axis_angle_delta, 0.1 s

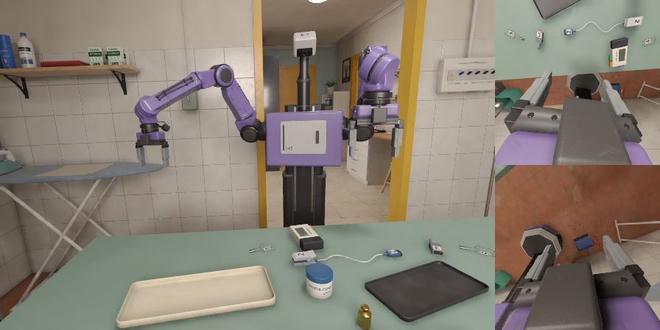R 423 -561 193, 0 0 -100, 0 -100 0, 94. L 558 194 258, 0 0 -100, 0 -100 0, 94. Base. Camera 1280 32 379, -95 -24 -21, -24 97 -4

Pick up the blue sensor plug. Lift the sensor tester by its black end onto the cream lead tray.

stay
